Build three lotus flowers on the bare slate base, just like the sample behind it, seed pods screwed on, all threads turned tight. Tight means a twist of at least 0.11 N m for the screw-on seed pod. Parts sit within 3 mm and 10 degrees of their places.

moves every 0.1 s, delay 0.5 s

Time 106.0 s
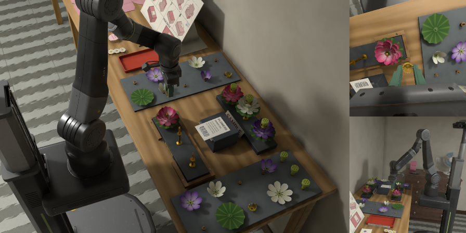C549 R498780520500600501471499596026e452649484

hold
hold
hold
hold
R500500500
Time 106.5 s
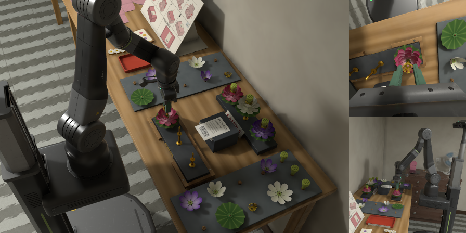C549 R497783505500600500473500596026e452648479

R500501500
hold
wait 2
R500502499
R500505499
R500506500
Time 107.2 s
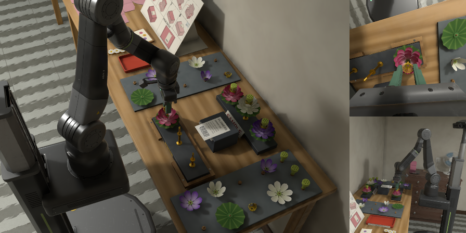C549 R497784505500600500473500596026e453648480

R499505500
hold
hold
R500500499
hold
hold
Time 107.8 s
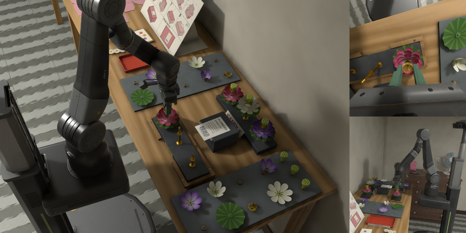C549 R497787505500600500473500596026e454649482

hold
R500499499500500500505
hold
hold
R499500500
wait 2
R500498499
R500496499
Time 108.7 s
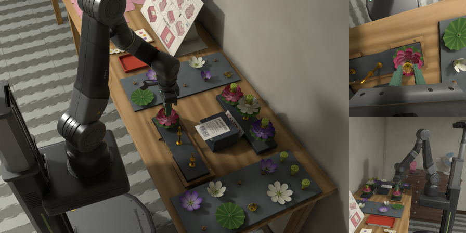C549 R497787505500600500473500596031e454649482

R500496499
hold
R500499500
hold
hold
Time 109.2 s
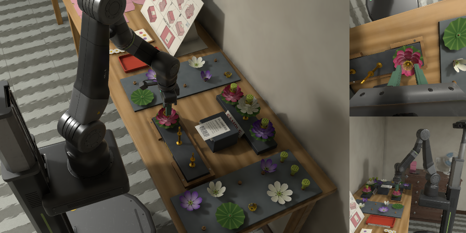C549 R497787505500600499473500596031e454649482

R498493500
R496487503500501500540
R489487513500502500540
R482492524500503500540
R477499532501503500540
R474505536501503500540
R473509537500504500536
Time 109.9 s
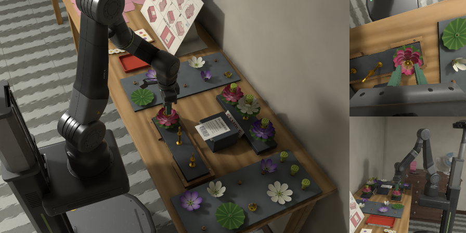C549 R497786505500600499473500596031e453649480

R473512537500504500500
R473515536501504500500
R474517534501504501500
R479518528501503501500
R484519522500503500500
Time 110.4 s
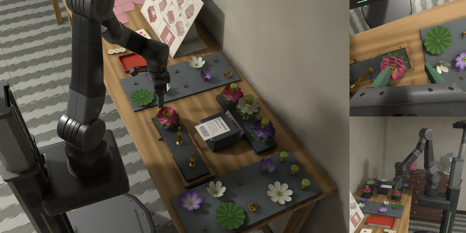C549 R487782519500600500477500597094e446648483

R489516514
R494512507
R499506501
hold
R500500499
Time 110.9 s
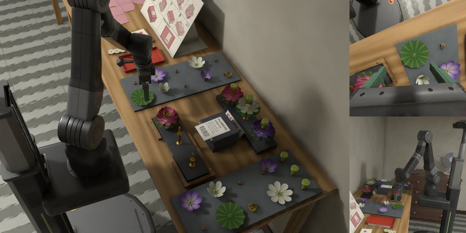C549 R473791538500600500485501599110e443653499

hold
R500501499
R500507499
R499515499
R499521500501501500500
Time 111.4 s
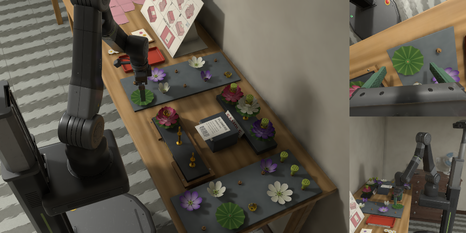C549 R470796542500600499486501599110e442657505

R500523499
R500518499
R500511499
R500505499
hold
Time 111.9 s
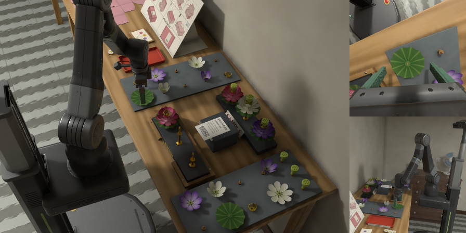C549 R469801542500600499486501599110e443659509

hold
R500499499500500500481
hold
hold
hold
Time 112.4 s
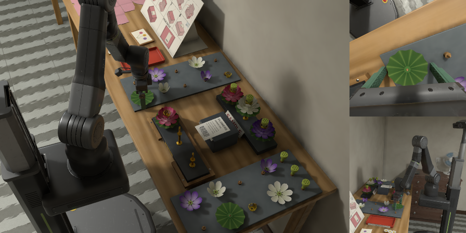C549 R469808542500600500487500599110e445664516

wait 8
R500491499
R501480497
R505469490
R511463480
R517463470500499500500
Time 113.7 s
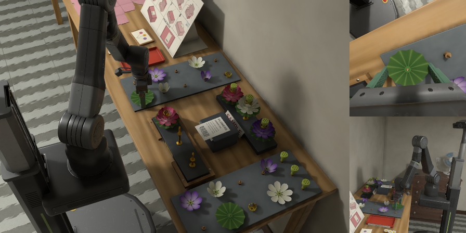C549 R469808542500600500487500599096e445664516

R522468464
R525473459499499500500
R526476457499499500500
R527479456
R528482455
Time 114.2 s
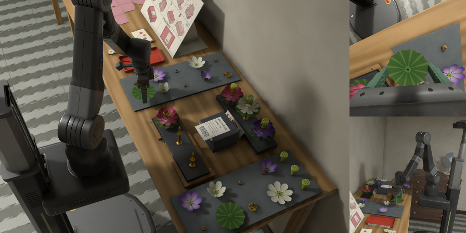C549 R473794536500600500487500599096e444656503

R528485454499499500500
R528488454
R529491453499499499500
R529494453499499499500
R527500457
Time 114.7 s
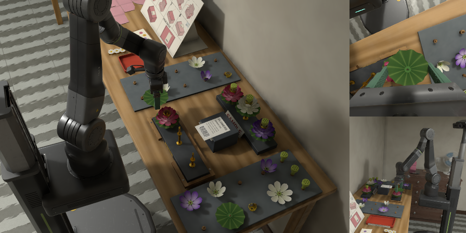C549 R487780514500600501485499599096e445647481

R523506463499499500500
R515511476
R508512488
R503508495
hold
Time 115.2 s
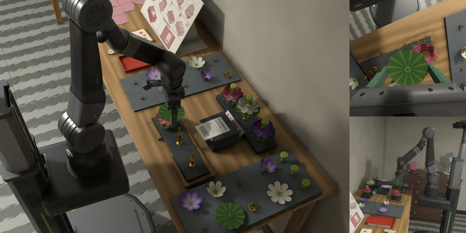C549 R503775489500600501484499599096e447645468

R500500500500500499500
hold
hold
R499503500
R499506500
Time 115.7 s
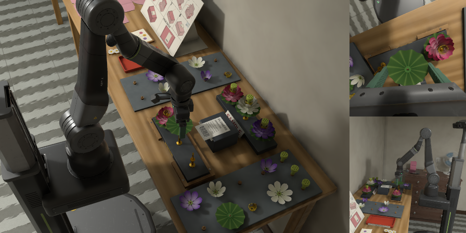C549 R508780480499600500483500599096e455646468

R500506499
R500505499
R499503500
R499501500
hold
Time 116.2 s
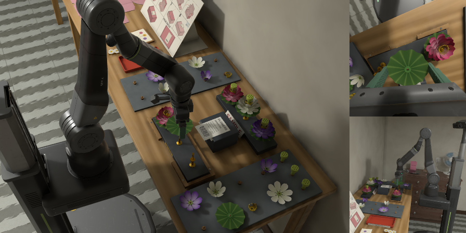C549 R508780480500600500483500599096e455647468

hold
R500505500
R500511500
R500516500
R499517499
R499513499
R499508500500500500513
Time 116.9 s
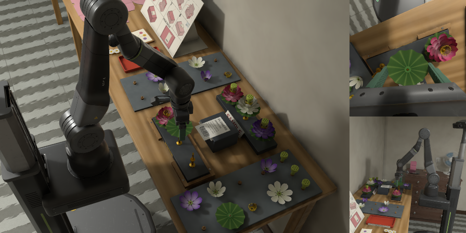C549 R508782480500600500483500599096e457647469

R499504500
hold
hold
hold
hold
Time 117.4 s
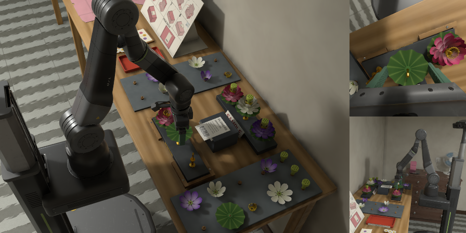C549 R509790480500600500483500599096e464650473

R500490500
R500479500
R499473499
R501472498
R513478492
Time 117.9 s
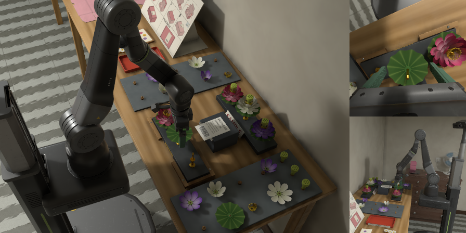C549 R508791480500600500483500599109e465651474

R525487484500501500494
R537495477
R543500472500502500500
R545503470
R546504470500502500500
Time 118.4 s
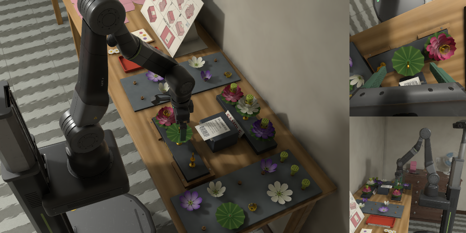C549 R509779479500600500483500598109e456647468

R546505470
R545507470499502499500
R545508471499502499500
R545508471
R545508471500502499500
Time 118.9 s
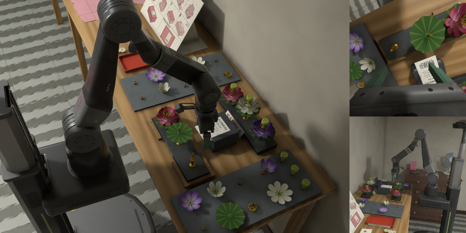C549 R531778465500600500485500599103e467650465

R544509471
R544509471500502500500
R544510472499502500500
R544512472499502499500
R543513472
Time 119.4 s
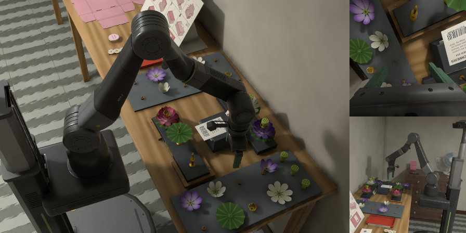C549 R557782449499600500488500599103e487660459

R539514474500501499500
R533515479500502499500
R523513486
R512510492
R504505497
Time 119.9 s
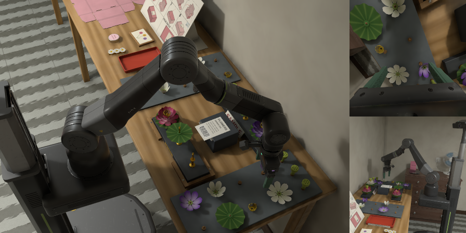C549 R582788434499600500492500600103e506675452

hold
R499499501
hold
hold
hold
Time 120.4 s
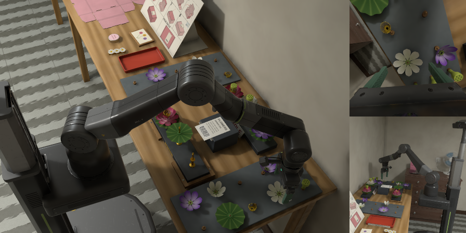C549 R596796425500600500494500600103e518690446

R498499501
R498498502
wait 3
R500506500
R500514500
R500519500500501500500
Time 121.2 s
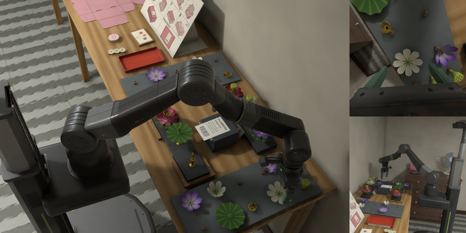C549 R596796425500600500494500600103e518691446

R500519500
R499515500
R498510500
R499504501
hold
hold
